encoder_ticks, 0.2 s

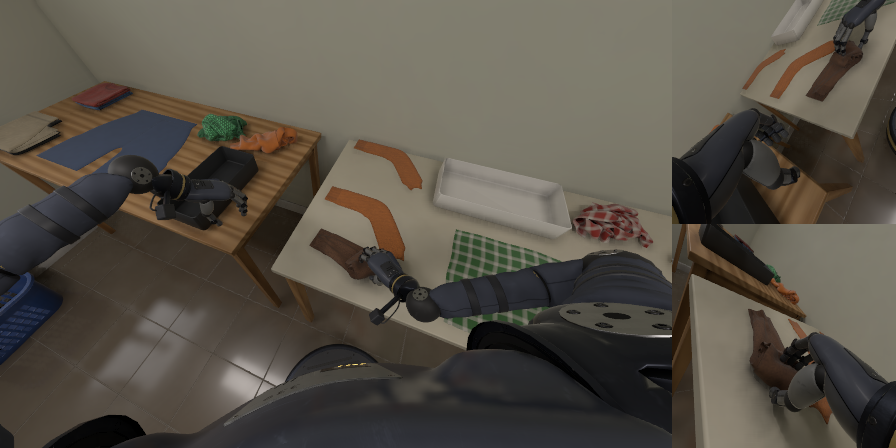R joints 30 60 -95 125 -39 -57 100, 373 -170 826, 36 10 -93, 90 25 37, 46, tips 16 19 124, 21 78 125, 4 81 125, -13 78 122, -27 80 110. L joints 67 54 -75 95 96 -55 -33, 541 191 977, -1 0 -100, -39 92 0, 50, tips 15 -14 124, 21 -79 126, 4 -79 125, -13 -79 122, -28 -82 109. Torso joints 768. Base. Head -12 55. Camera 121 -15 1468, 56 -12 -82, -21 -98 0
2393,2731,963,3468,1608,1394,3185,46,16,19,124,21,78,125,4,81,125,-13,78,122,-27,80,110,2813,2657,1190,3133,3138,1422,1674,50,15,-14,124,21,-79,126,4,-79,125,-13,-79,122,-28,-82,109,768,0,0,2048,1911,2675

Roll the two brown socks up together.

2414,2729,964,3475,1678,1399,3147,20,16,36,121,21,67,124,4,74,124,-13,73,122,-27,76,110,2813,2658,1190,3134,3138,1422,1674,50,15,-14,124,21,-80,126,4,-79,125,-13,-79,122,-28,-82,109,768,0,0,2048,1912,2674
